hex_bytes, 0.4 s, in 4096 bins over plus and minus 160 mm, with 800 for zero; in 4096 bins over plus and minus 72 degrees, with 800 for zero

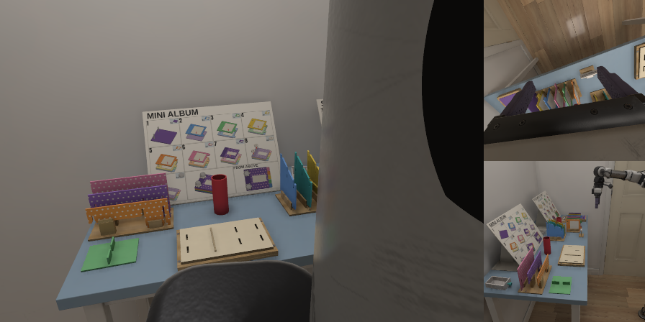R 322 214 554, 0 100 0, -100 0 -6, 110. Base. Camera 443, -2 34 94, 100 5 0

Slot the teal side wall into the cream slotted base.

7768498258007FF8C85D1800800800
